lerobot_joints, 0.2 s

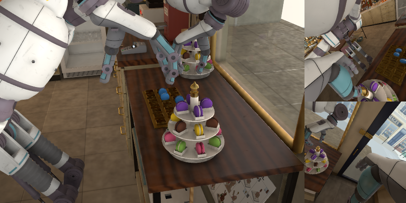R joints 55 80 24 114 87 -106 20, 502 -550 1301, -1 0 -100, 100 1 -1, 119, tips 21 -14 152, 30 130 154, 6 130 155. L joints 146 -15 -120 47 157 -114 -141, 665 -230 1182, 0 0 -100, 95 -30 0, 43, tips 22 -26 153, 33 -90 155, 9 -89 154. Torso joints 426. Base. Camera 532 -1166 1563, 0 88 -47, 100 -2 -4
{"right_j1.pos": 54.9, "right_j2.pos": 80.1, "right_j3.pos": 23.8, "right_j4.pos": 113.9, "right_j5.pos": 86.9, "right_j6.pos": -106.5, "right_j7.pos": 20.3, "right_grip.pos": 100, "right_thumb_x.pos": 21.3, "right_thumb_y.pos": -13.6, "right_thumb_z.pos": 151.9, "right_index_x.pos": 29.9, "right_index_y.pos": 129.6, "right_index_z.pos": 153.6, "right_middle_x.pos": 5.8, "right_middle_y.pos": 130.3, "right_middle_z.pos": 154.5, "left_j1.pos": 146.1, "left_j2.pos": -15.4, "left_j3.pos": -120.1, "left_j4.pos": 47.5, "left_j5.pos": 157.5, "left_j6.pos": -113.9, "left_j7.pos": -140.6, "left_grip.pos": 36, "left_thumb_x.pos": 21.6, "left_thumb_y.pos": -26.5, "left_thumb_z.pos": 153.2, "left_index_x.pos": 33.3, "left_index_y.pos": -89.6, "left_index_z.pos": 155.0, "left_middle_x.pos": 9.4, "left_middle_y.pos": -89.2, "left_middle_z.pos": 154.4, "t1.pos": 426.4, "forward.pos": 0.0, "left.pos": 0.0, "turn_left.pos": 0.0}

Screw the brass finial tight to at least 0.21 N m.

{"right_j1.pos": 55.0, "right_j2.pos": 80.0, "right_j3.pos": 23.9, "right_j4.pos": 113.9, "right_j5.pos": 86.8, "right_j6.pos": -106.5, "right_j7.pos": 20.2, "right_grip.pos": 100, "right_thumb_x.pos": 21.2, "right_thumb_y.pos": -13.5, "right_thumb_z.pos": 151.9, "right_index_x.pos": 30.0, "right_index_y.pos": 129.5, "right_index_z.pos": 153.6, "right_middle_x.pos": 5.7, "right_middle_y.pos": 130.2, "right_middle_z.pos": 154.5, "left_j1.pos": 147.6, "left_j2.pos": -9.0, "left_j3.pos": -112.2, "left_j4.pos": 56.6, "left_j5.pos": 154.3, "left_j6.pos": -113.5, "left_j7.pos": -134.3, "left_grip.pos": 36, "left_thumb_x.pos": 21.3, "left_thumb_y.pos": -26.0, "left_thumb_z.pos": 153.2, "left_index_x.pos": 33.5, "left_index_y.pos": -90.4, "left_index_z.pos": 155.0, "left_middle_x.pos": 9.4, "left_middle_y.pos": -89.1, "left_middle_z.pos": 154.4, "t1.pos": 426.6, "forward.pos": 0.1, "left.pos": 0.1, "turn_left.pos": 0.0}
